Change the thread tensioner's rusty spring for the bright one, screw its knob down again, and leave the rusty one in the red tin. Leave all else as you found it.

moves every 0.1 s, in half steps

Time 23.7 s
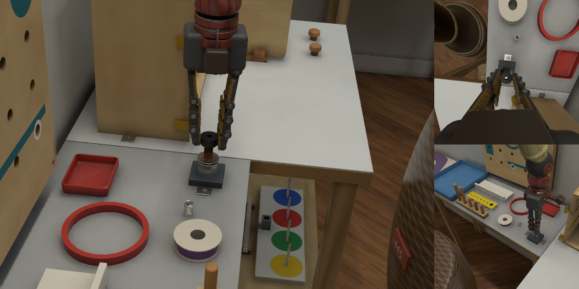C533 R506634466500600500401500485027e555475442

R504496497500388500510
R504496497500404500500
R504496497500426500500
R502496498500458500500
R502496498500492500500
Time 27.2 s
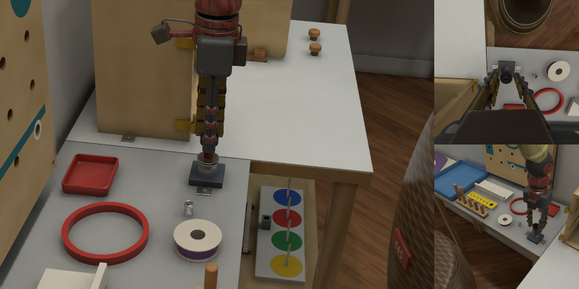C533 R506634466500600500491500400038e555475442

R502496500500542500500
R502496498500516500500
hold
hold
hold
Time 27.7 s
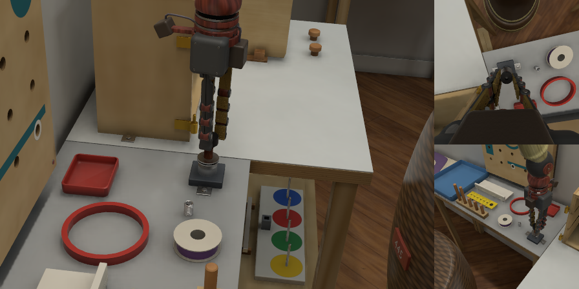C533 R507634466500600500472500404027e555475443

hold
R502496498500472500493
R502496498500440500504
R502496498500412500500
R502496498500396500500
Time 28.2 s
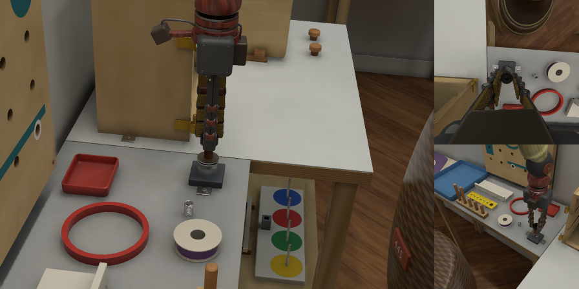C533 R507634466500600500509500400027e555475442

R502496498500388500500
R502496498500386500500
R502496498500384502500
R502496498500384502500
R502496498500386500500
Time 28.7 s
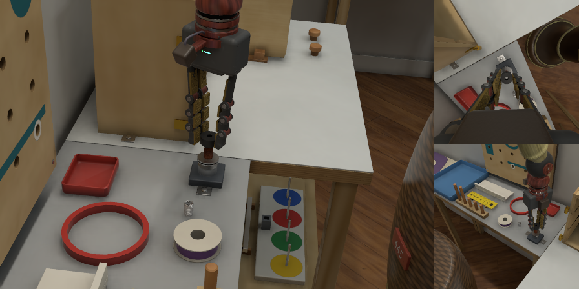C533 R507634466500600500590500457027e555475443

R502496498500386500500
R502496498500384500500
R502496498500384500500
R502496498500384500500
R502496498500386502500
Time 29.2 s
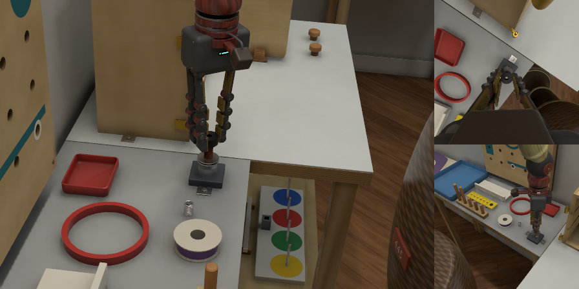C533 R507634466500600500583500556027e555475443

R502496498500386502500
R502496498500384500500
R502496498500384500500
R502496498500386500500
R502496498500386500500
